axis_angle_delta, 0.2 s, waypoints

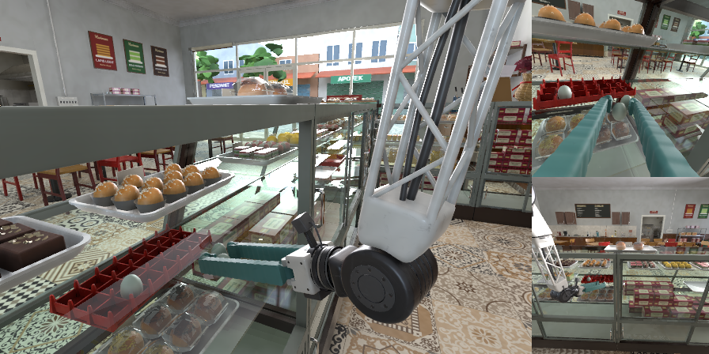R 927 -278 47, 87 -35 -35, -38 -93 0, 50. Camera 581 208 398, 41 -88 -25, -91 -42 -2

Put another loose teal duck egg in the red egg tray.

position: 0.0 -0.1 -0.1; rotation: -0.27 -0.94 0.20 0.1; gripper: 3.4
